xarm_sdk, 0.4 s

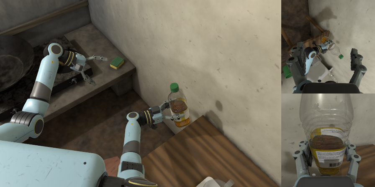R 599 -349 179, 42 -91 3, -90 -41 15, 76. L 664 36 310, 17 -77 -62, 62 -41 67, 104. Camera -48 -262 1146, 59 9 -80, 15 -99 -1
right.set_servo_cartesian([598.5, -349.4, 179.4, 79.7, -81.1, 35.0])
right.set_gripper_position(624)
left.set_servo_cartesian([663.6, 35.6, 310.2, 132.6, 23.8, 32.7])
left.set_gripper_position(850)

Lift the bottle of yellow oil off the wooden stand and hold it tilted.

right.set_servo_cartesian([644.6, -288.4, 183.0, 65.6, -69.8, 63.5])
right.set_gripper_position(548)
left.set_servo_cartesian([672.6, -11.9, 345.6, 136.4, 14.3, 25.9])
